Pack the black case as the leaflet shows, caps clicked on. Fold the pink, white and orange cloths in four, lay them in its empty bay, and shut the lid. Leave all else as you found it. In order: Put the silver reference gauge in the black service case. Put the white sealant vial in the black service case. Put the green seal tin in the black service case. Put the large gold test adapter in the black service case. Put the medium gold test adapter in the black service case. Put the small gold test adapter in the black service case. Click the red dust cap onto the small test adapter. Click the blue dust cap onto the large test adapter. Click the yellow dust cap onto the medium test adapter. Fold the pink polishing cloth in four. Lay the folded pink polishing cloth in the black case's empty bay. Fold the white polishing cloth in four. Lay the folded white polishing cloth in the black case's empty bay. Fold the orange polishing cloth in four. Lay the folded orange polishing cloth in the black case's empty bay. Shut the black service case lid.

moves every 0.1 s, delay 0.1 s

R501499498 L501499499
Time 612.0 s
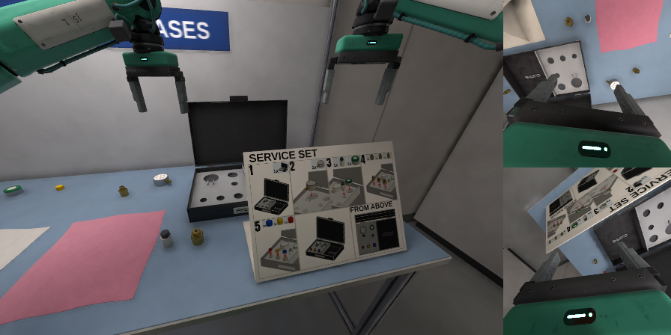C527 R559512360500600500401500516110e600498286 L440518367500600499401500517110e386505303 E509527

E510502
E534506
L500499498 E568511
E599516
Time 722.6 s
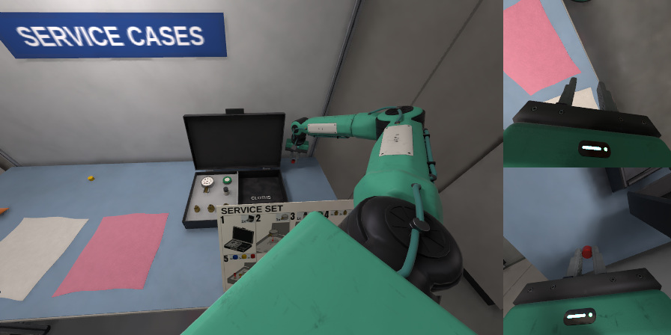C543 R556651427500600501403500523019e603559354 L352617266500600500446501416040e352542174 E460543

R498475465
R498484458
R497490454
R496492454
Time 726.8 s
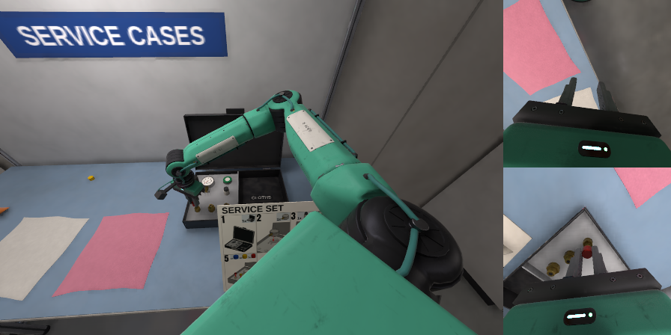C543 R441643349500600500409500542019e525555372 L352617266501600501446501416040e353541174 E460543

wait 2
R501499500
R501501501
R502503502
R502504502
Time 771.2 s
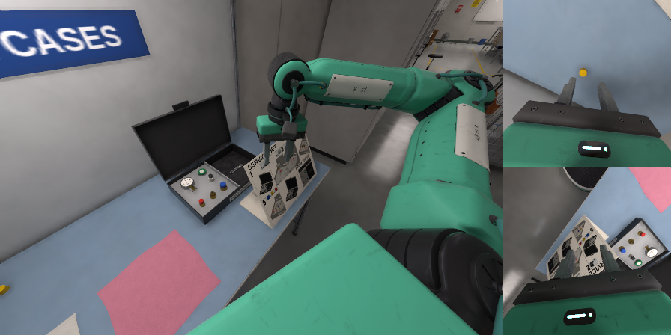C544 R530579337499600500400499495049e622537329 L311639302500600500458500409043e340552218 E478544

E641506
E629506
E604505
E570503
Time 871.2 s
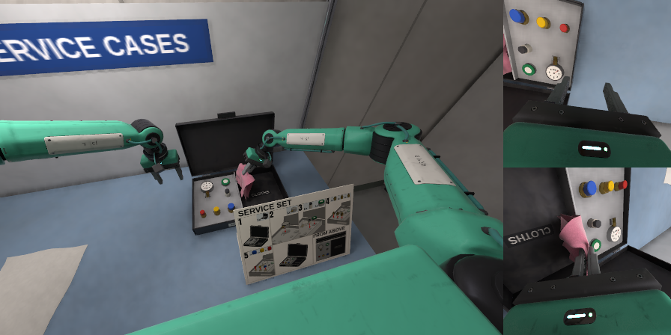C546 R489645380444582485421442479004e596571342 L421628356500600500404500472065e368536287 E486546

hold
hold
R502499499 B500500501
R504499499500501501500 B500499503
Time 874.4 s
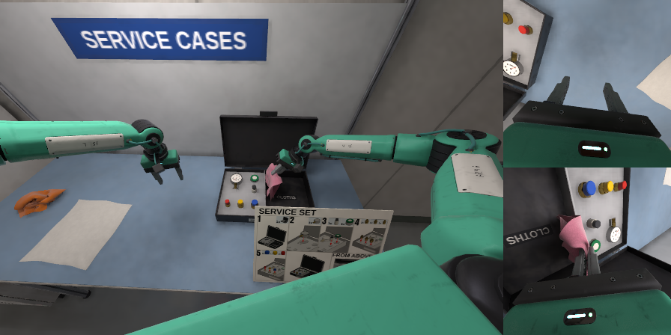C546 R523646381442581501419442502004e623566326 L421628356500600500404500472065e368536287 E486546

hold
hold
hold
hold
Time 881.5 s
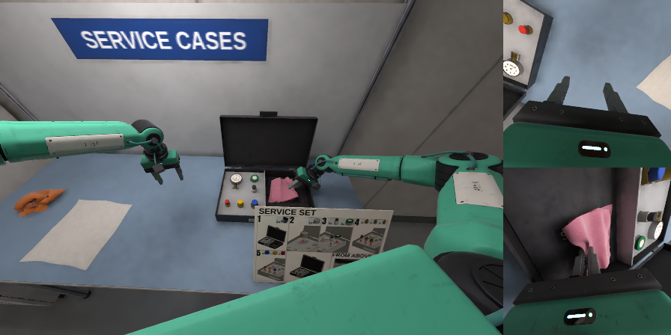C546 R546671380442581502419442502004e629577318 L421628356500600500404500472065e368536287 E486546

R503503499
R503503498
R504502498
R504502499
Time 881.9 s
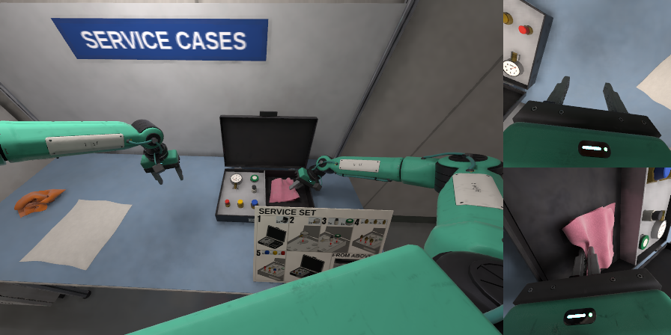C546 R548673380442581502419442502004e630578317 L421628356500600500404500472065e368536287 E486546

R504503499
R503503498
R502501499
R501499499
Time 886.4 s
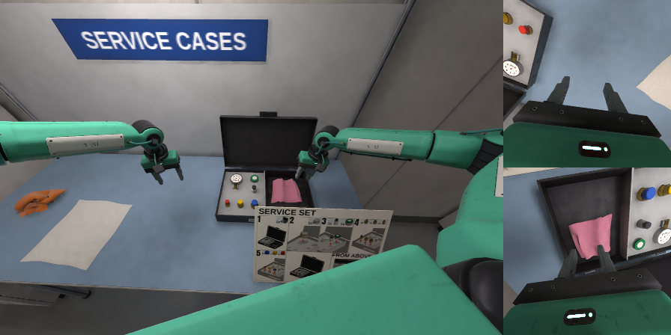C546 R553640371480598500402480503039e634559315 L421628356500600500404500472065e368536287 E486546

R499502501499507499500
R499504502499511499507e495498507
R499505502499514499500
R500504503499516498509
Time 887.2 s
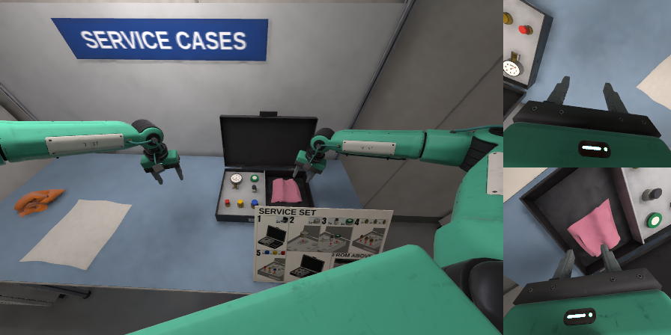C546 R553645374485599503410485541051e631559318 L421628356500600500404500472065e368536287 E486546

R499505502499517499500
R500505502499517499503
R500505503498516498500
R499505503498516498503e490499510
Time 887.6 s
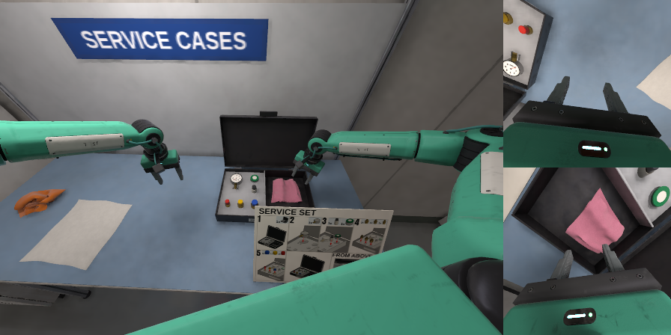C546 R553648376488599504425489565057e629560321 L421628356500600500404500472065e368536287 E486546

R499505502499516498500
R500505502499516498503
R500506502499516498500
R499505503499517498503
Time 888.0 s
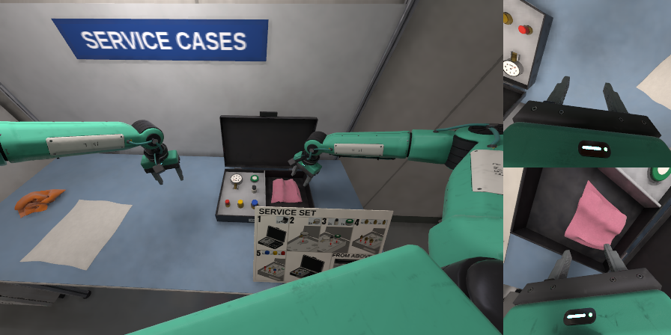C546 R553651377492600504443492582063e627560323 L421628356500600500404500472065e368536287 E486546

R500505502498517499500
R500505501498516499500
R499506501499516498500
R499506502499516498505
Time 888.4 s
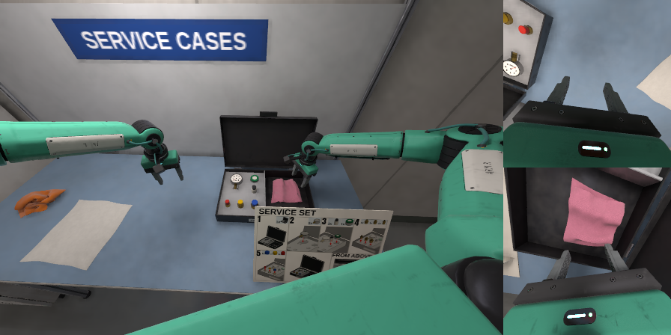C546 R553654378495600503466496594066e624562325 L421628356500600500404500472065e368536287 E486546

R500505501499516498500
R500505501499517498503e492499507
R500505501499517499500
R499507501498515499500
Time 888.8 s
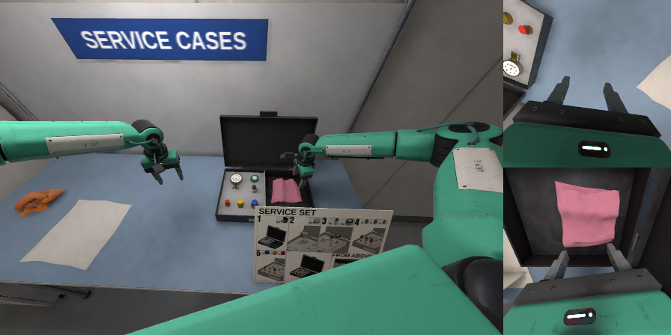C546 R553656379498600502488498599074e622562327 L421628356500600500404500472065e368536287 E486546

R500518501499511499500
R500529503500507499500
R499534501
R499532500
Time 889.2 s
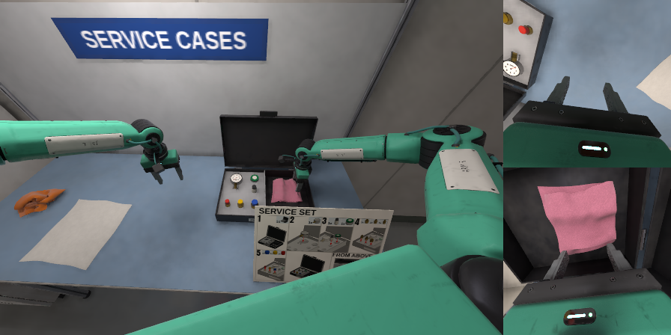C546 R553666381499600500503500600074e619565330 L421628356500600500404500472065e368536287 E486546

R500523499
R500514499
R499506498
hold
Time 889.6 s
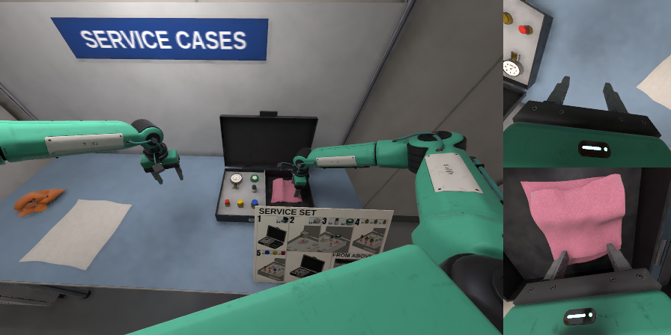C546 R552675381499600500502500600074e615571331 L421628356500600500404500472065e368536287 E486546

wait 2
R500500499
hold
R500501499
hold
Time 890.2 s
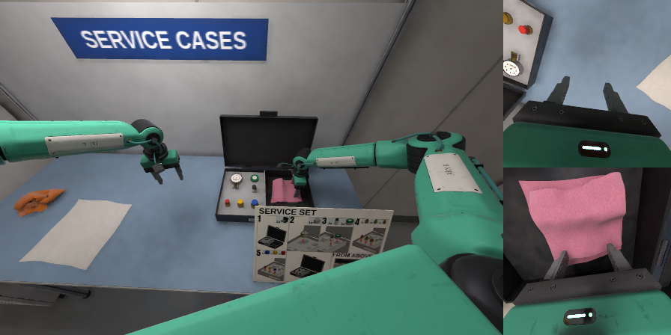C546 R552676381499600500502500600074e615571331 L421628356500600500404500472065e368536287 E486546

R500501499
hold
R500502498
hold
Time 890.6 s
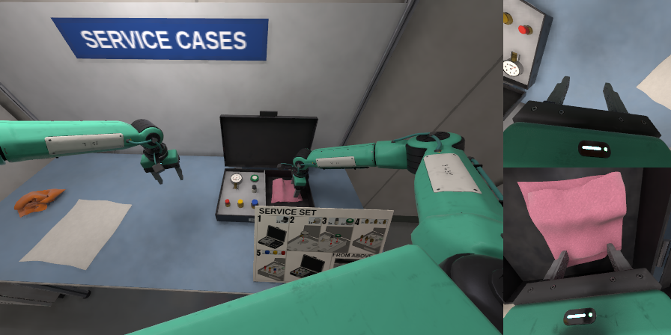C546 R552676381499600500502500600074e615571331 L421628356500600500404500472065e368536287 E486546

hold
R500501499
R500501499499500500493
R500501498
hold
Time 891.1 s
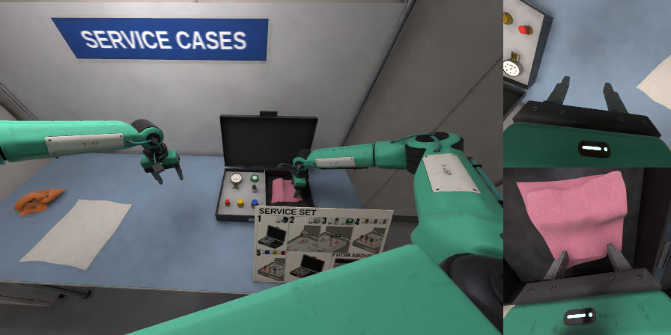C546 R553677381499600500502500600067e615572332 L421628356500600500404500472065e368536287 E486546

R500501499
R500502499500500500494
hold
hold
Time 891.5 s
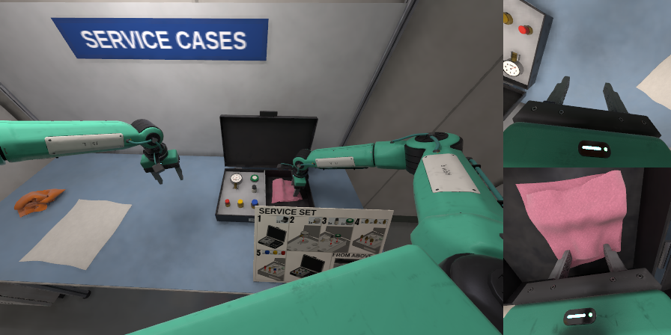C546 R553677381499600500503500600062e615572332 L421628356500600500404500472065e368536287 E486546

hold
R500502498500500500494
hold
hold
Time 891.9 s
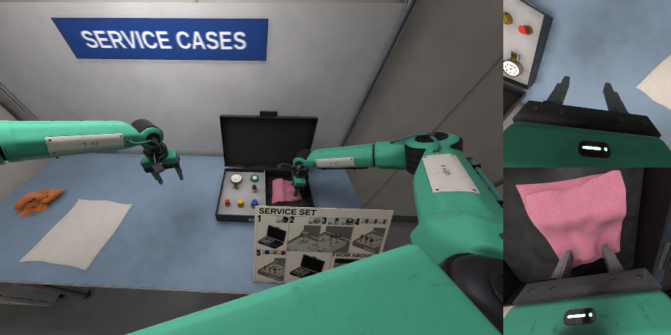C546 R552677381499600501503499600056e615572332 L421628356500600500404500472065e368536287 E486546

hold
R500502498499500499493
hold
R500502498500500500500
hold
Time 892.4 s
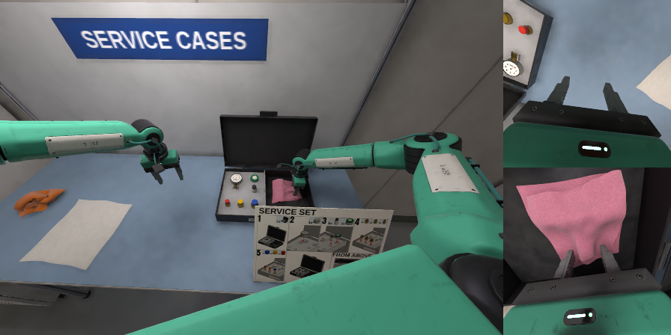C546 R552677381500600500503500600049e615572332 L421628356500600500404500472065e368536287 E486546

R500502498500500500494
hold
hold
hold
R500502498500500500493
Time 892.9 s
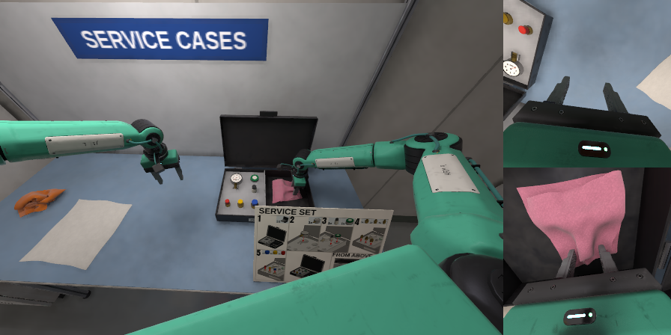C546 R552677381499600500503500600043e615572332 L421628356500600500404500472065e368536287 E486546

hold
hold
hold
R501502498499500500493
hold
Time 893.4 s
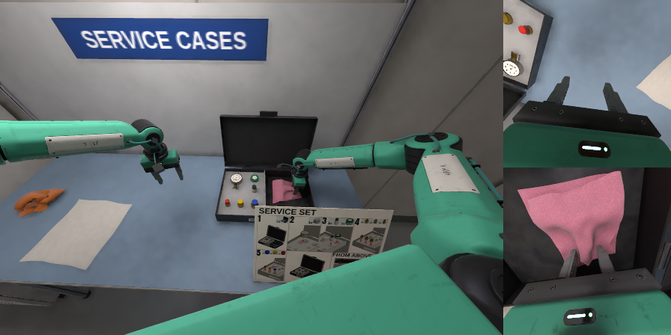C546 R552677381499600500503500600030e615572332 L421628356500600500404500472065e368536287 E486546

hold
R500503498500500499500
R500502498500500499494
hold
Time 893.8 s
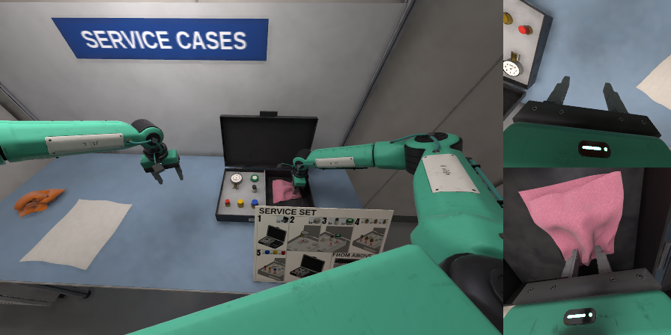C546 R552677381499600500503500600030e615572332 L421628356500600500404500472065e368536287 E486546

hold
hold
R501502498500500500492
hold
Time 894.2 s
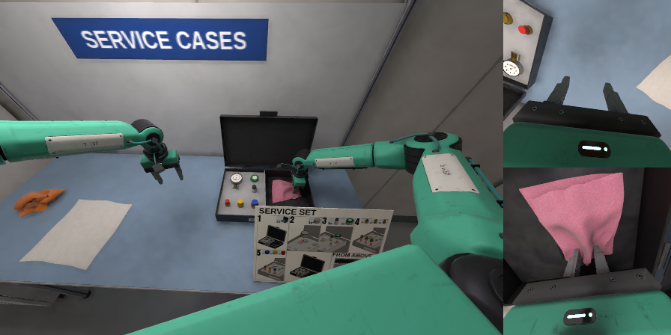C546 R552677381500600500503500600019e615572332 L421628356500600500404500472065e368536287 E486546

hold
hold
R500503498500500500493
hold
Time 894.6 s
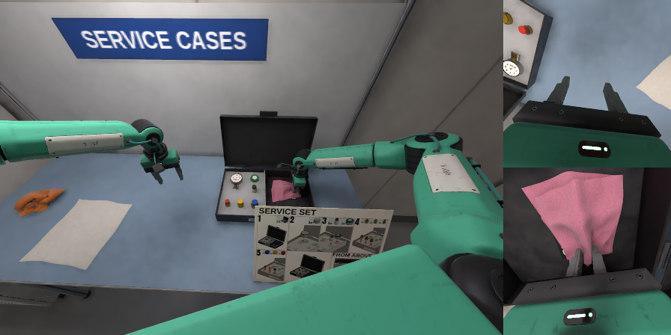C546 R552677381499600500503500600014e615572332 L421628356500600500404500472065e368536287 E486546

R501502498
hold
R500502498499500499494
hold
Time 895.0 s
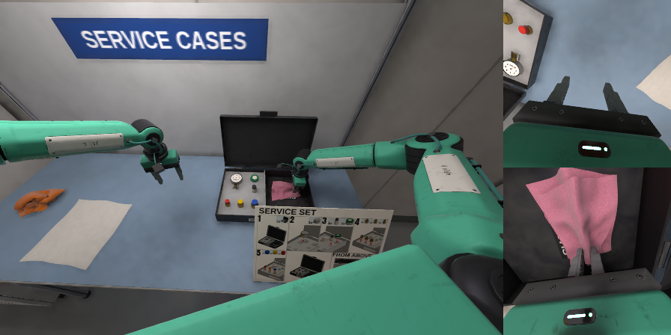C546 R552677381499600500503500600009e615572332 L421628356500600500404500472065e368536287 E486546

R500502498500500500500
hold
hold
hold
hold
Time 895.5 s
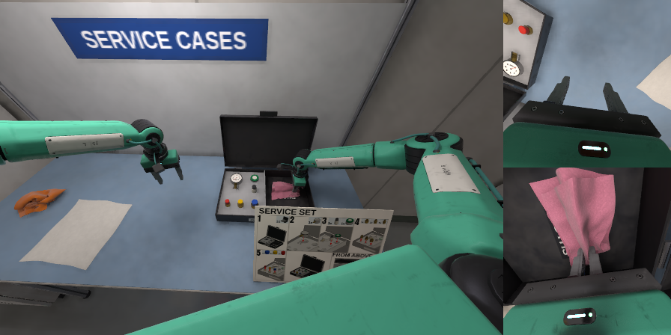C546 R552677381499600500503500600009e615572332 L421628356500600500404500472065e368536287 E486546

R500503498
hold
R500502498500500500495
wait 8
R501498498
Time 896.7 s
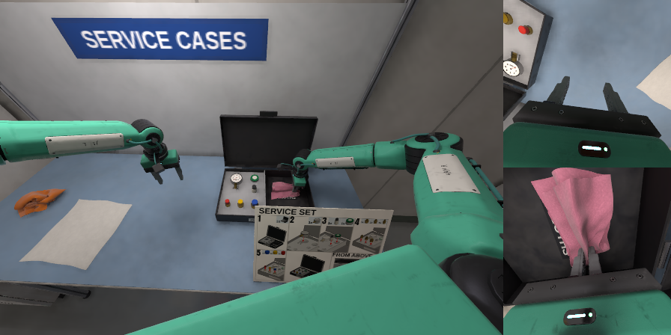C546 R552677381499600500503500600007e615572332 L421628356500600500404500472065e368536287 E486546

R500494498
R500486499
R500477499
R499470499
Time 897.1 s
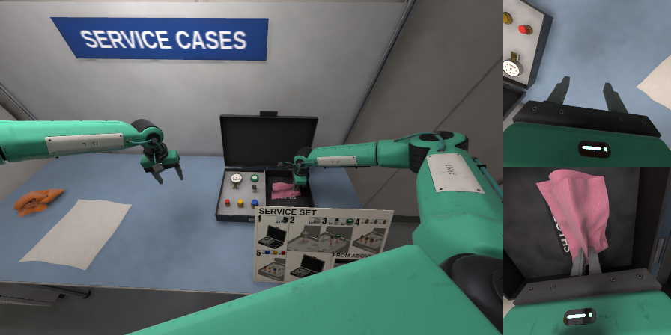C546 R553673381499600500503500600007e616571331 L421628356500600500404500472065e368536287 E486546

R498467499499500500500
R496468498495500500500
R494472497491500500500
R492475497488500500500
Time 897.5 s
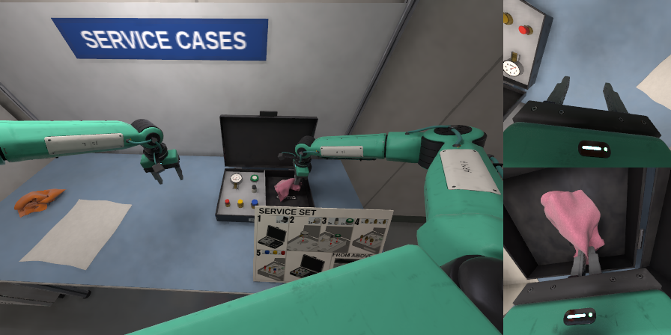C546 R551659381499600495503505600007e618565330 L420628356500600500404500472065e368536287 E486546

R491476496485500500500e481493514
R491476495483500500500
R490476494484500500500
R491478494485499500500
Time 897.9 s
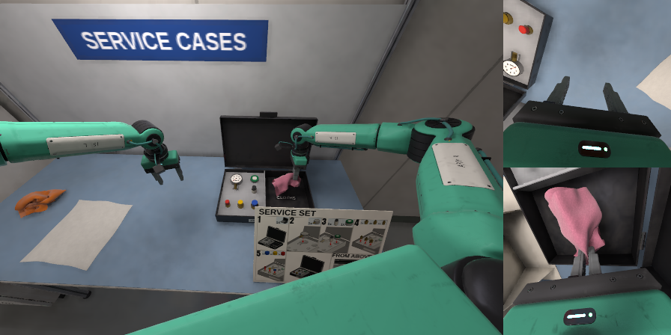C546 R548650379499596473503527596007e613563334 L421629356500600500404500472065e368536287 E486546

R492480496487499500500
R494487497491500500500
R497492498495500500500
R499495498
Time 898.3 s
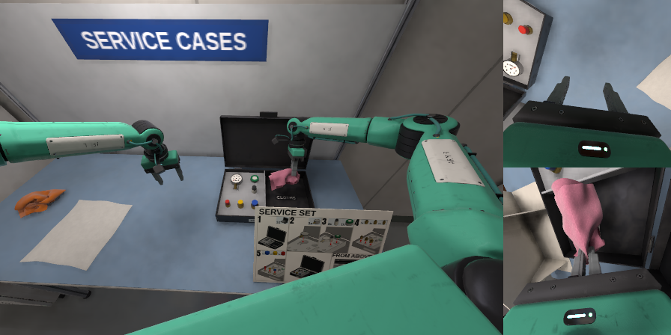C546 R545643378499590457502543590007e607562337 L421629356500600500404500472065e368536287 E486546

R500498498499500500500
R500499498
hold
hold
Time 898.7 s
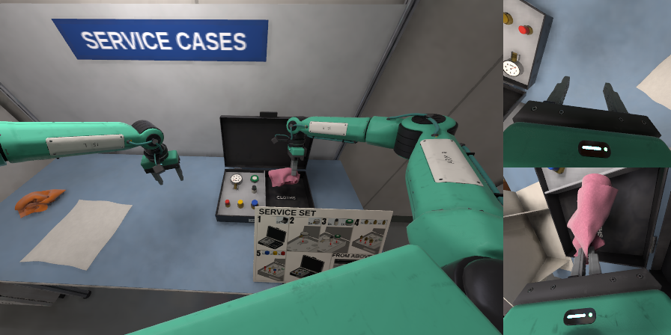C546 R545643378499590456502544590007e606563338 L421628356500600500404500472065e368536287 E486546

hold
R500499499
hold
hold
